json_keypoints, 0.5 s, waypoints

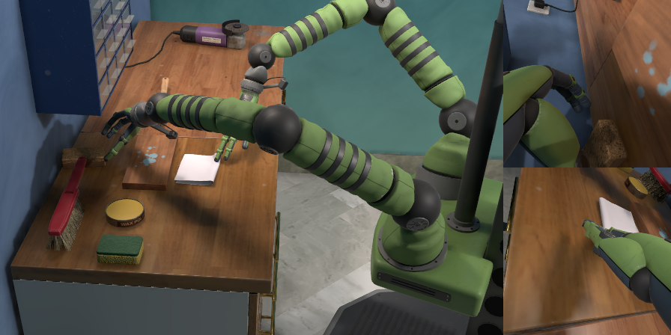R 596 49 869, -1 -6 -100, 10 99 -6, 31, tips 62 122 85, 27 163 112, 4 174 119. L 879 317 925, 59 36 -72, -58 81 -8, 98, tips 15 16 143, 23 -97 144, 6 -98 144. Camera -196 1643 1921, 37 -76 -54, -89 -45 2
{"right": {"points": [597.1, 56.5, 988.7, 593.4, 23.8, 870.5, 598.7, 74.8, 867.4], "thumb": [62.2, 122.0, 84.8], "index": [26.8, 162.6, 112.0], "middle": [4.0, 173.9, 119.0]}, "left": {"points": [807.3, 273.5, 1011.0, 844.3, 364.5, 920.2, 913.0, 268.7, 929.1], "thumb": [15.1, 15.6, 143.3], "index": [23.0, -97.3, 144.0], "middle": [6.1, -97.7, 143.9]}}

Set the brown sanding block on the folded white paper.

{"right": {"points": [597.4, 57.2, 988.0, 593.7, 24.2, 870.0, 598.8, 74.2, 866.6], "index": [26.7, 162.6, 112.1], "middle": [4.5, 172.4, 120.3]}, "left": {"points": [852.2, 306.0, 980.0, 888.8, 397.2, 889.0, 957.9, 301.0, 898.0], "thumb": [15.2, 15.8, 143.2], "index": [22.9, -97.1, 144.2], "middle": [6.1, -97.9, 143.9]}}
